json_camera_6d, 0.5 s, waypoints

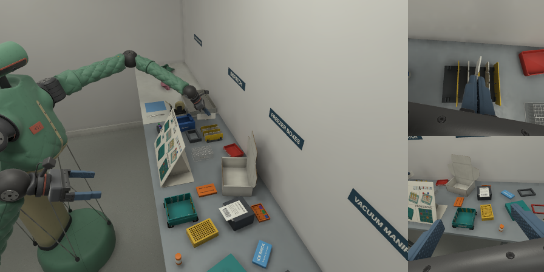R -355 155 785, 80 11 59, 51 39 -77, 110. L 32 -156 1696, 59 62 52, 9 58 -81, 1. Base. Camera 1042, 0 -81 -59
{"right": {"position": [-0.355, 0.155, 0.785], "rotation": [0.310, -0.916, -0.257, 0.511, 0.388, -0.767], "gripper": 0.110}, "left": {"position": [0.032, -0.156, 1.696], "rotation": [0.803, -0.521, -0.288, 0.090, 0.584, -0.807], "gripper": 0.001}, "base": [0.000, 0.000, 0.000]}

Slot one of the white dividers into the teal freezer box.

{"right": {"position": [-0.355, 0.156, 0.785], "rotation": [0.309, -0.916, -0.257, 0.511, 0.387, -0.767], "gripper": 0.110}, "left": {"position": [0.015, -0.091, 1.498], "rotation": [0.725, -0.264, -0.636, -0.443, 0.528, -0.725], "gripper": 0.000}, "base": [0.000, 0.000, 0.001]}
